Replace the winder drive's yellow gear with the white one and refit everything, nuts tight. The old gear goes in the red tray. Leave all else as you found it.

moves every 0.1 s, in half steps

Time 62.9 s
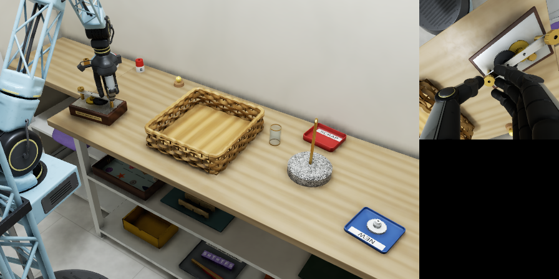C537 R396740652501600500452500588020t500477676i530518677m500521678r470516677e395591568

R498500500500394500500
R498502500500394502500r500499500e557518491
R498500500500394502500
R500500500500394500500
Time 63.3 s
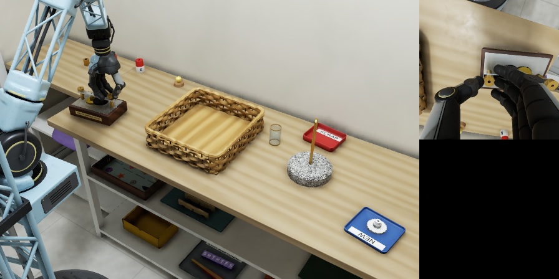C537 R396740652500600500405500532020t500477676i530518677m500521678r470516677e405593566

R498502500500394500500
R498502500500394500500
R500502500500394500500
R498500500500394500500
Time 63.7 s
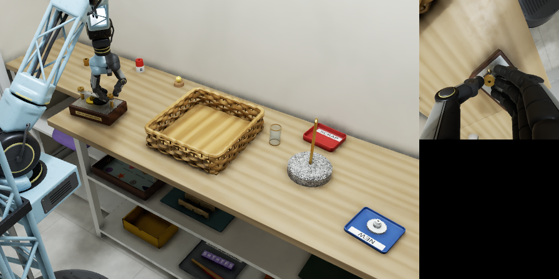C537 R396740652500600500408500460020t500477676i530518677m500521678r470515677e415598564

R500500498500396500500e557532491
R500502500500398500500
R500502498500400500500
R500500500500400500500
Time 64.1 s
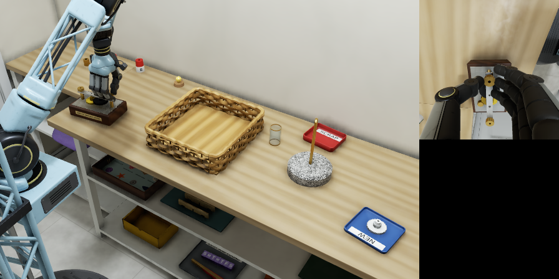C537 R396740652500600500457500410020t500478676i530518677m500521678r470515677e426604562

R500500500500398500500
R500500500500398500500
R500502500500400500500e551544492
R500502500500422500500
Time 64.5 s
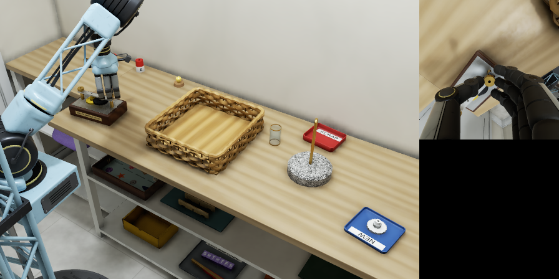C537 R396740652500600500518500402020t500478676i530518677m500521678r470515677e436612561

R500502500500458500500
R500500500
hold
hold
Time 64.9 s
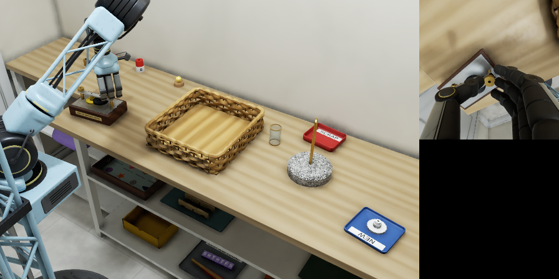C537 R396740652500600500536500407020t500478675i530518677m500521678r470515677e438614561

R500486498
R502474502500502500500e513504487
R513466517500514500500e523516492
R527470535500532500500e514516503
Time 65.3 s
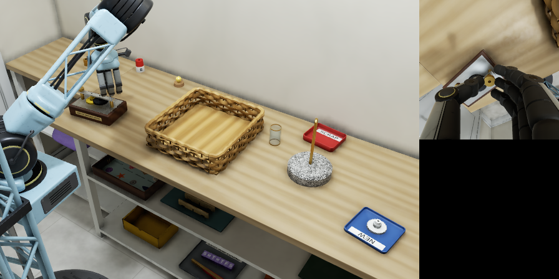C537 R398735654500600500530500405020t500478675i530518677m500521678r470515677e440615559

R538480550500564500500
R537488554500592500500
R534496549500604500500
R529498541500602500500e449472528
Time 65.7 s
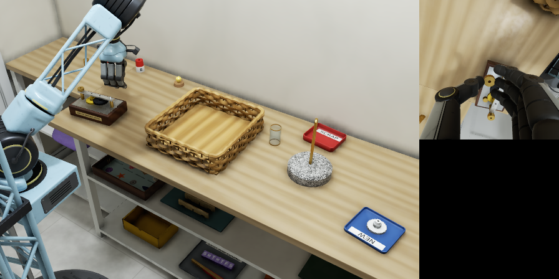C537 R404733663500600500478499403020t500478675i530518677m500521678r470515677e436614564

R527500533500600498500
R525498532500602498500
R525500534500604500500
R525500534502604500500
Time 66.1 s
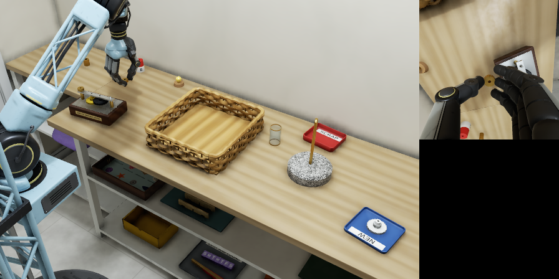C537 R410732670500600499419499441020t500478675i530518677m500521678r470515677e427610569

R525504534500604498500
R525506534500604498500
R525510534500606500500e471504532
R525516530502606500500e473506532
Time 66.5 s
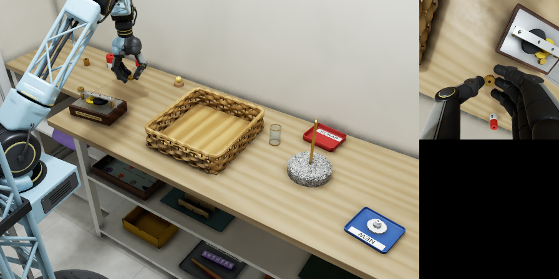C537 R415734677499600500402500520020t500478675i530518677m500521678r470515677e419609576

R524522528500606500500e473508534
R520526528500604498500e469510535
R516530524500602498500
R514534519500600500500
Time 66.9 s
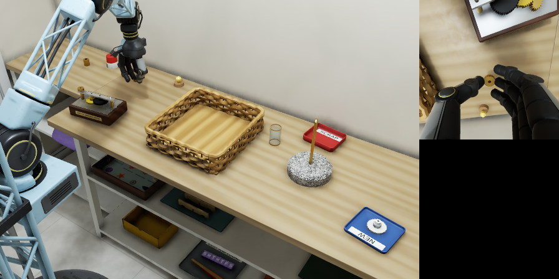C537 R419739683500600499440500580020t500478675i530518677m500521678r470515677e414611583

R513536515500600500500
R509540513500600500500
R507546511502600498500
R507550511502598498500
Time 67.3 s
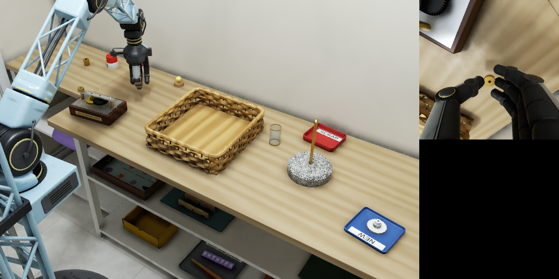C537 R421748685500600500505500600020t500478675i530518677m500521678r470515677e407614590

R505564509500586500500
R503574506500568500500t500504499m500495498
R502568502500540500500t500501500m500498500
R502548500502516498500t500499500m500501500
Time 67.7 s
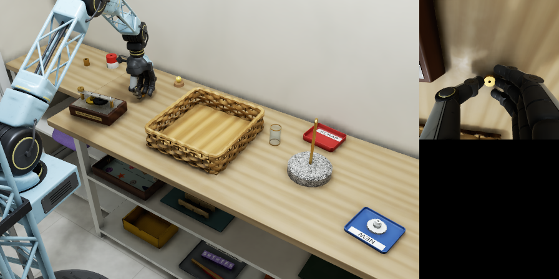C537 R422761686499600499545501589021t500478676i530518677m500522679r470515677e403620597

R500524500i500501500r500501500
Rt500499500i500502500r500502500
Rt500499500m500501500
R500502498t500497500i500504500m500503500r500504500
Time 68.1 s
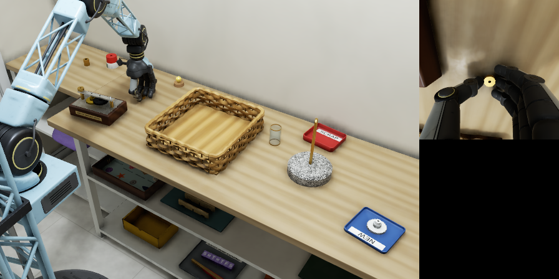C537 R422763687500600500545500589023t500476676i530519677m500523679r470517677e403622598

Rt500493500i500506501m500506500r500508501
Rt500491500i500507501m500507500r500509501
Rt500491500
Rt500493500m500504499r500505500
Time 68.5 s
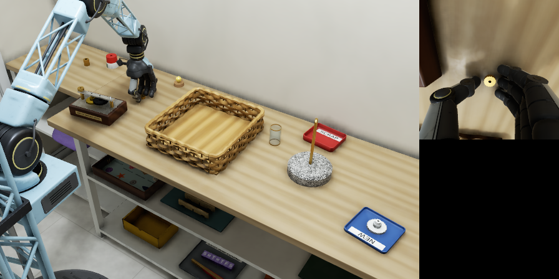C537 R422763686500600500545500589035t500470676i530525678m500529678r470525678e403622598

R500488500i500502500
R500460500500502500500t500497500
R496424498504514500500t500499500m500501500
R488396495514538497500t500504499i500499500m500498500r500498500
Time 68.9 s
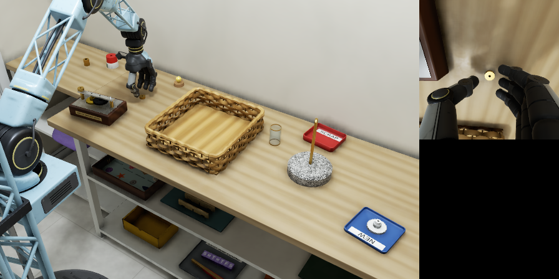C537 R422753686500600502550498586042t500466676i530527678m500531677r470527678e402617595

R477388490522562498500t500502500i500501500m500499500r500500501
R465402487526578500500t500501500m500501500r500501500e433408436
R457424484526586504500t500502500i500499500m500500501r500499500e429422443
R447448481525590510500t500501501i500500501m500498501r500501500
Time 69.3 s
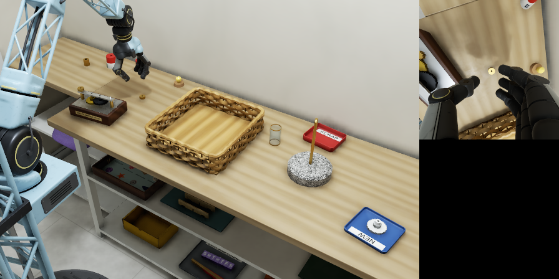C537 R416737684505598517584487553040t500468675i530528678m500531678r470527678e389599583

R434460478525592516500t500501500i500499500m500500501r500499500
R428476476520594520500t500503500i500498500m500498500r500498500
R426488475514594525500t500500501i500500499r500501500
R424498477508594527500t500503500i500499500m500497500r500499500
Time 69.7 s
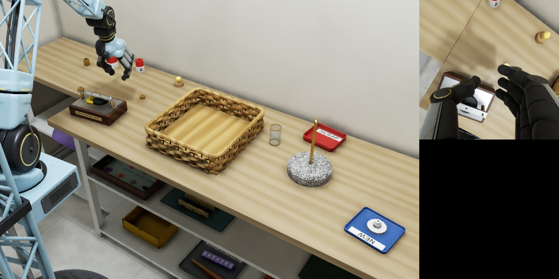C537 R400731679506596527598499481036t500469676i530526678m500529678r470526678e373590576

R426502477500592528500t500501500i500501500m500498500r500501500
R426502479494590528500r500501500
R430504480488586525500
R433504482484584523500
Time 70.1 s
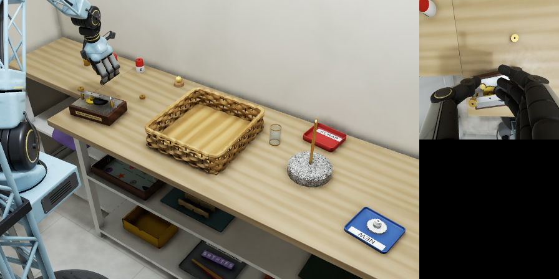C537 R387731675504598521573512433034t500470676i530527678m500527678r470527678e359589576

R429506482480582518500
R420510479477580514500
R412510476475572510500e436520520
R420518477481552506500
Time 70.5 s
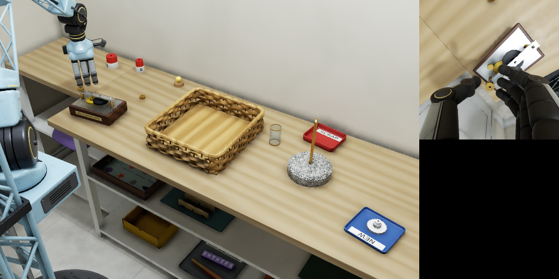C537 R369733670501600503520503402033t500470676i530527678m500527678r470528678e345592580

R439522483488528503500
R467518489494510501500
R486508497498502500500
hold
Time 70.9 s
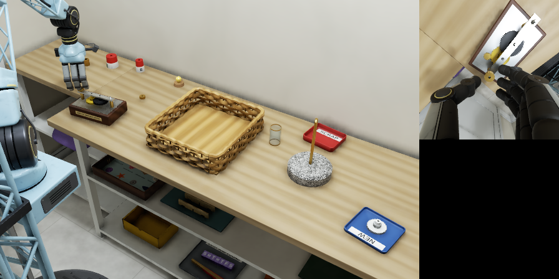C537 R363736668500600500512500401033t500470676i530527678m500527678r470528678e340594581

hold
hold
R502502500t500501500m500499500
R502506498t500504499i500498499m500497499r500498499
R502510498t500501500i500499500m500498500r500499500
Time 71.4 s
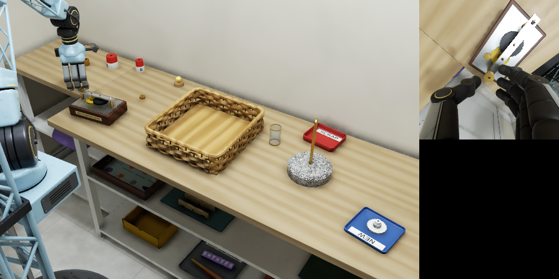C537 R363736668500600500513500401032t500471676i530527678m500527678r470527678e340594582

R502510500t500502500
R500510500t500504499i500498500m500498500r500498500
R500510500t500499500i500501500m500500499r500501500
R500512500t500499500i500499500m500501500r500499500
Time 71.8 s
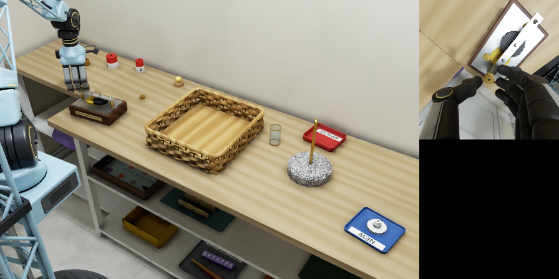C537 R363738668500600500513500401028t500474675i530526678m500525678r470526678e340595583

R500510500m500501500
R500510500
R500508498
R500508498
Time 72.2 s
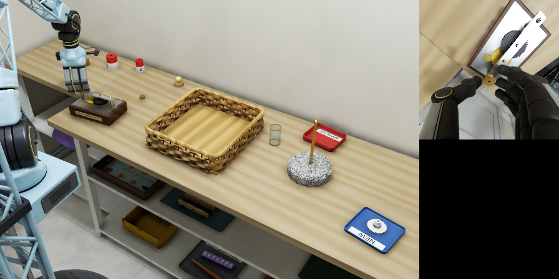C537 R363740668500600500513500401030t500472675i530525678m500525678r470526678e340596584

R500506500
R500506500
R500506500
R500500500i500501500
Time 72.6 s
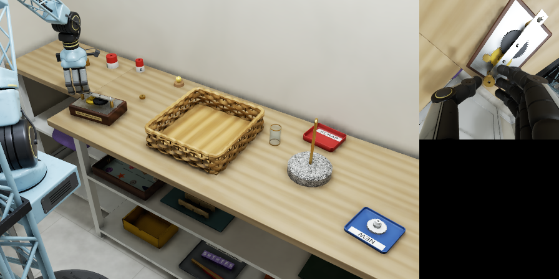C537 R363741668500600500512500401030t500472675i530525677m500525678r470526678e340596584

hold
hold
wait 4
R500498498
R500494498500504502500
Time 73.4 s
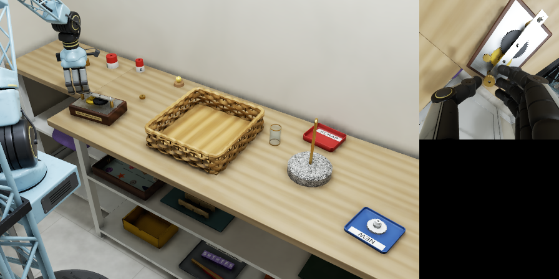C537 R363741668500600500513500401030t500472675i530526678m500525678r470526678e340596584

R500494498500526502500
R500498498500550500500
R498502498500554500500e462510501
R500502500500544500500e456512502
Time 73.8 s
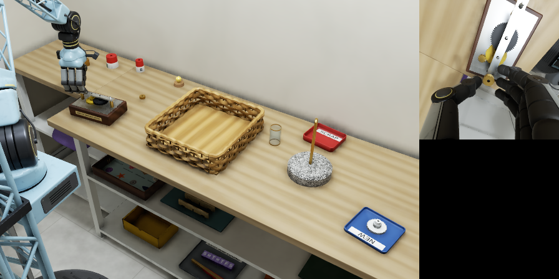C537 R363740668499600500483500402030t500472675i530526678m500525678r470526678e336597584

R502500500500526500500
hold
hold
Rt500501500i500499500m500499500r500499500
Rt500504500i500496500m500496500r500496500
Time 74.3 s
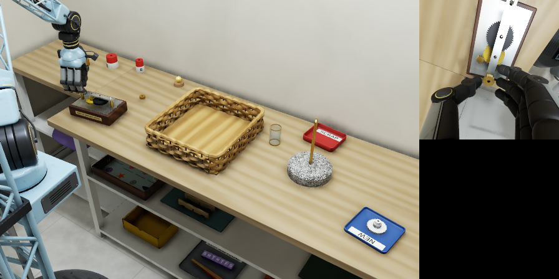C537 R363740668499600500475500403030t500472675i530526678m500525678r470525678e333598584

Rt500508500i500492500
Rt500504500i500496500m500496500r500496500
Rt500504500i500496500m500496500r500496500
Rt500498500i500496500m500496500r500496500
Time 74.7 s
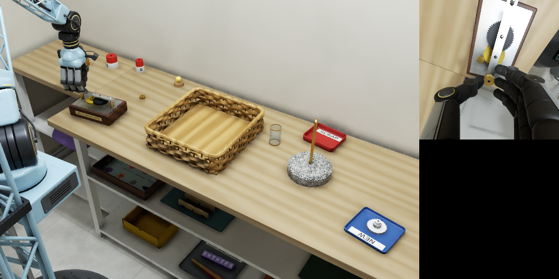C537 R363740668499600500475500403022t500477676i530520678m500522678r470522678e333598584

Rm500501500r500496500
Rt500502499i500501500m500499499r500501500
Rt500507498i500500499m500498499r500500499
Rt500511497i500498499m500495499r500498499
Rm500495499
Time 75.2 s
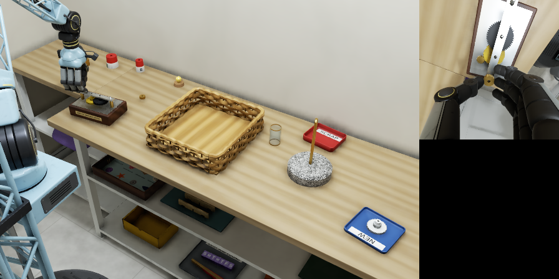C537 R363740668499600500475500403020t500478675i530518677m500521678r470519677e333598584

Rm500494498
Rm500493498r500498500
Ri500499500
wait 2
R500500498500490500500e490502499
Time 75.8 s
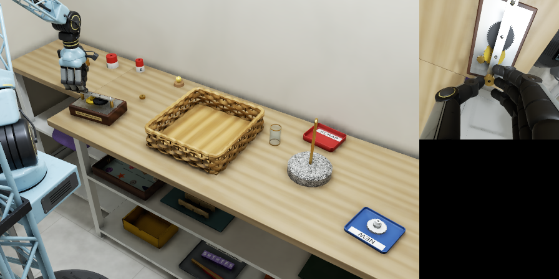C537 R363740668499600500475500403019t500479675i530515677m500521678r470516677e333598584

R500500498500476500500e484504501
R498500498500462500500
R500500498500454500500t500508498m500493498
R500500498500444500500
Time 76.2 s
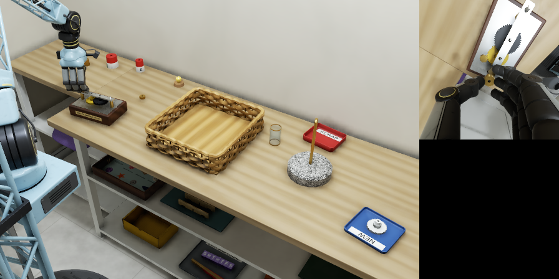C537 R363740668500600500497500400018t500479675i530515677m500521678r470515677e332598584

R500500498500432500500i500499500r500499500
R500500498500416500500
R500500498500402500500t500508497m500492498
R500500498500394500500
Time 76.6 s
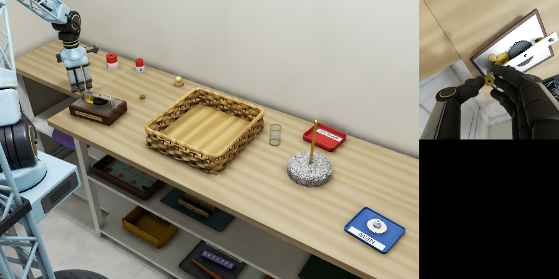C537 R363740668500600500550500414018t500479676i530514677m500521678r470515677e339596584

R500502498500392500500t500509497
R500502498500392500500r500499500
R500500498500392500500
R500500498500392500500
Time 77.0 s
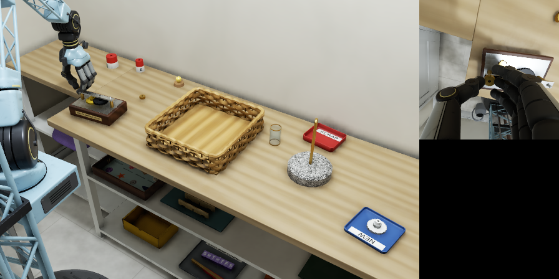C537 R363740668500600500592500462018t500479675i530514677m500521678r470514677e348594583

R500502498500392500500i500499500
R502502498500392500500
R502502498500394500500
R502502500500394500500m500490498
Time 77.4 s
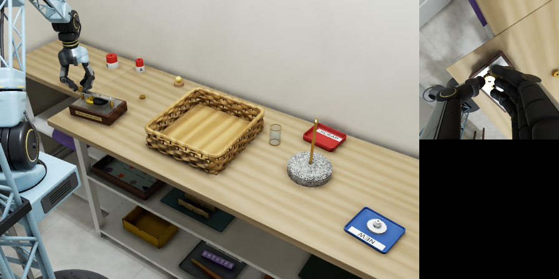C537 R363740668500600500590500543018t500480675i530513677m500521678r470514677e357593582

R502502500500394500500
R502502500500394500500
R502502500500394502500
R500502500500394502500
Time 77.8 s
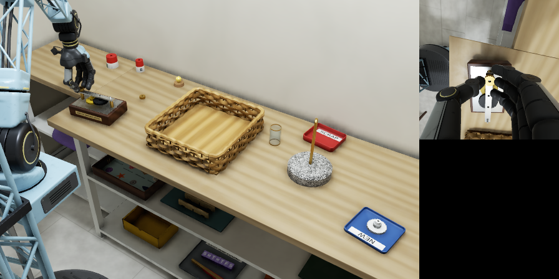C537 R363740668500600500537500593018t500480675i530513677m500521679r470514677e366593582

R500502500500394500500
R500502500500394500500
R500502502500392500500
R500502502500394500500
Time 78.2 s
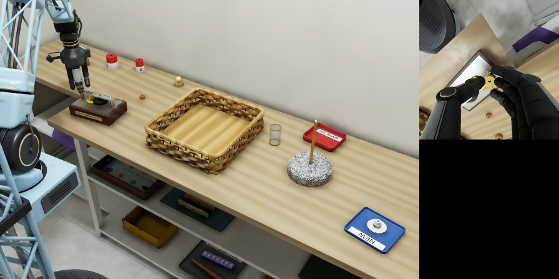C537 R363740668500600500465500594018t500480675i530513677m500521679r470514677e375594582

R500502500500394500500m500490497r500499500
R498502500500394500500
R498502500500394500500
R498502500500394500500
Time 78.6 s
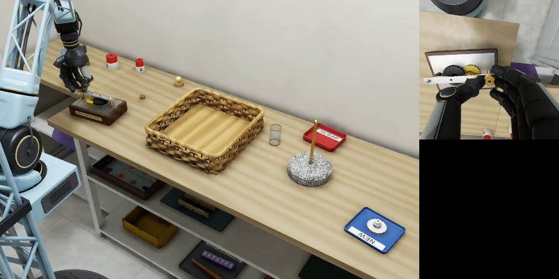C537 R363740668500600500411500545018t500480675i530513677m500521679r470513677e384596582

R498502500500394500500
R498502500500394500500
R498502500500394500500
R498502500500394500500
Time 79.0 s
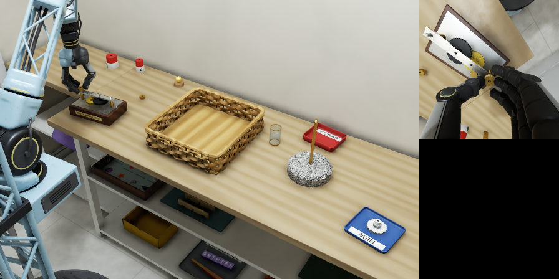C537 R363740668500600500404500473018t500480675i530513677m500521679r470513677e394600582

R498504500500396500500e558528503
R498502498500398500500
R498502498500398500500
R498502498500398500500i500499500m500489496
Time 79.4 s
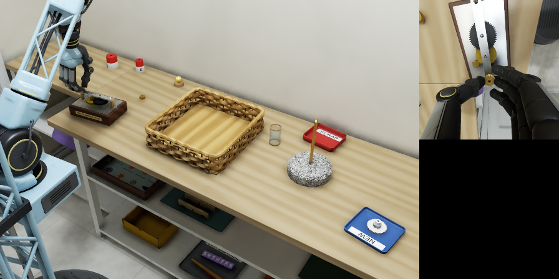C537 R363740668500600500445500416018t500480676i530513677m500521679r470513677e405605582

R498504498500400500500e562542506
R500502498500402500500
R500502498500404500500
R498502498500404500500
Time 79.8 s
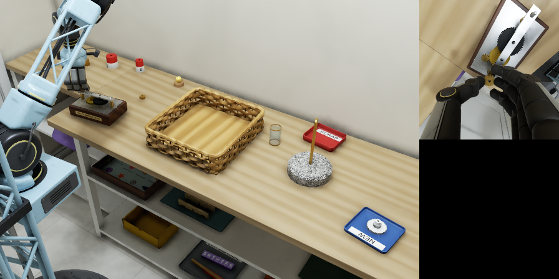C537 R363739668500600501511501401017t500479676i530512677m500520679r470513677e416613583

R500504498500412500500t500506499m500493498e544540504
R500504498500436500500t500501500m500498500e542540504
R498504498500460500500t500499500i500501500m500501500e556560507
R500504498500480500500r500501500e552556507
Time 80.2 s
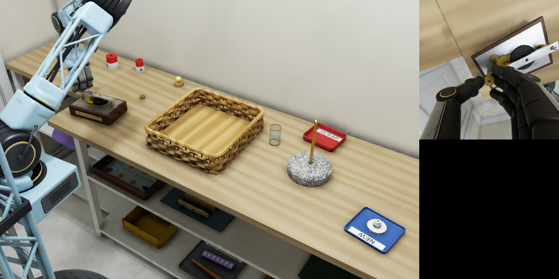C537 R363739668500600501555501417019t500478676i530512677m500521679r470513677e425621584

Rt500499499i500502500m500501499r500502500
Ri500502500m500501500
Rt500497500i500504500m500504500r500505500
Rt500493500i500510501m500505500r500509501
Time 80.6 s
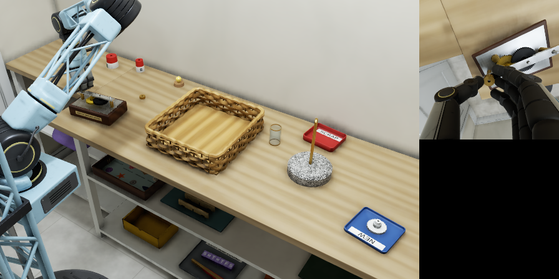C537 R363740668500600501558501419023t500477676i530514677m500523679r470515677e429625584

R500500500t500492500i500510501m500504500r500509501
Rt500495500i500508501m500501499r500507501
R500500500500502500500t500499500r500504501
R500500500500528500500t500502500
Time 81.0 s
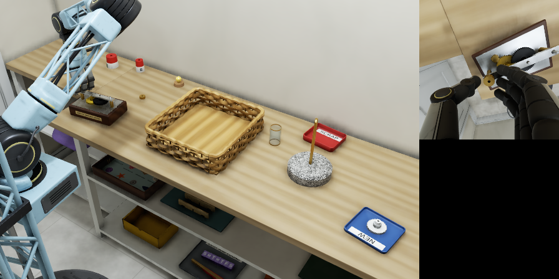C537 R363740668500600501558501419032t500470676i530524678m500526678r470523678e428625584

R500500500498562500500i500501500r500502500
R500500500498588500500r500501500e468468499
R500500500500596500500
R500500500500596500500
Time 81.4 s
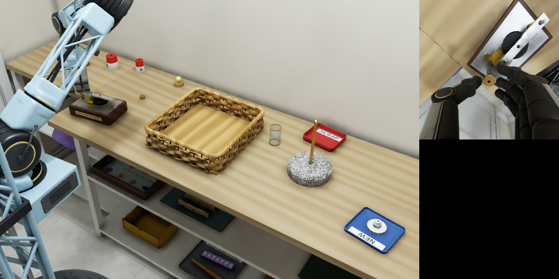C537 R363740668500600500509500400030t500472676i530525678m500525678r470525678e423619584

R498498500500596500500
R500500500500598500500
R500500500500598500500e460468496
R500500500500598500500
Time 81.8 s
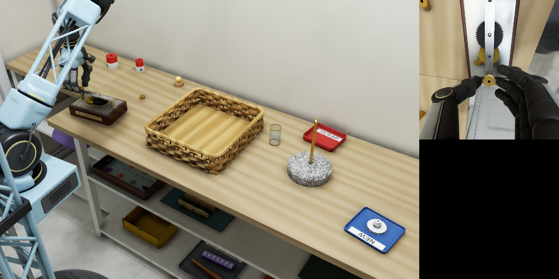C537 R363740668500600500444500417030t500472676i530525678m500525678r470525678e414612583

R500500500500600502500
R500498500500602502500
R500500498500602500500
R500500500498602500500
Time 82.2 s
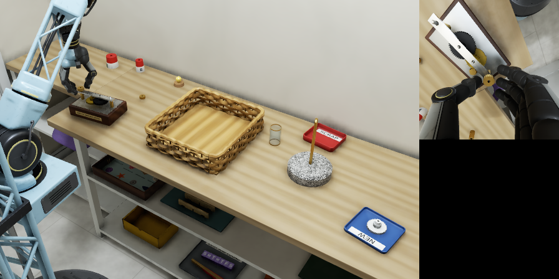C537 R363740668499600500406499465030t500472676i530525678m500525678r470525678e404605582

R498500500500604500500
R500500500500604500500e456478498
R500500500500604500500
R502500500498604500500
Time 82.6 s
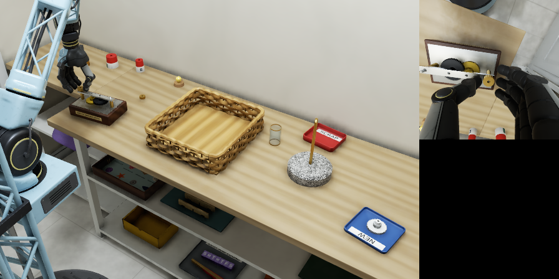C537 R363740668500600500410500544030t500472676i530525678m500525678r470525678e395601582

R500500500500604500500
R500500498500602500500
R500500498500602500500
R500500500500604500500
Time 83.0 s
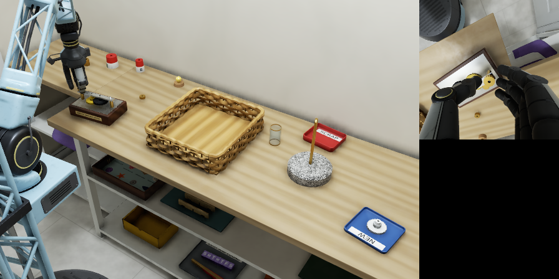C537 R363740668500600500462500592030t500472676i530525678m500525678r470525678e385597582

R500500500500604500500
R500500500500604500500
R500500498500604500500
R500500500500604500500
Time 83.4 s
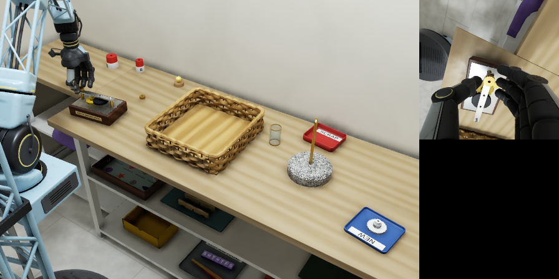C537 R363740668500600500533500594030t500472676i530525678m500525678r470525678e375595582

R500500500500604500500e462494501
R500500500500602500500
R500500500500602500500
R500500498500604500500
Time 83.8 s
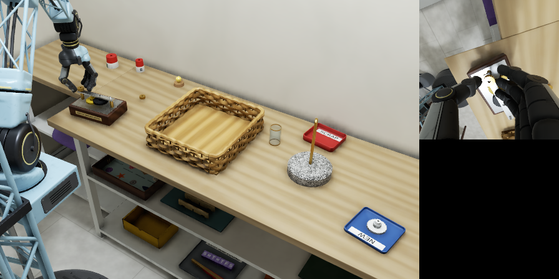C537 R363740668500600500587500549030t500472676i530525678m500525678r470525678e367594582

R500500498500604500500
R500502500500604500500
R500500500500604500500
R500500500500604500500
